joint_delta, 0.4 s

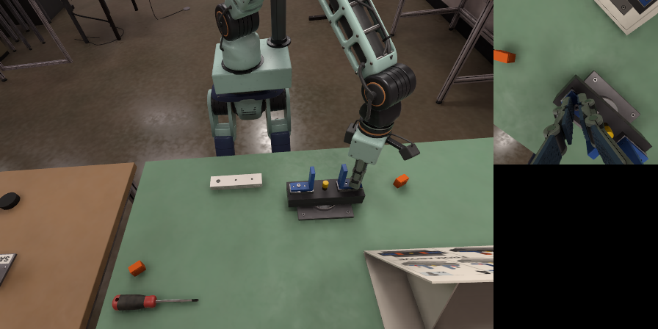R joints -31 41 1 88 -1 50 -26, 503 290 103, 0 0 -100, 85 -53 0, 10. Torso joints 405. Base. Camera 925 68 705, -63 -8 -77, 0 99 -10

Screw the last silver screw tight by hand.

R531495546508462496343515 B500500500
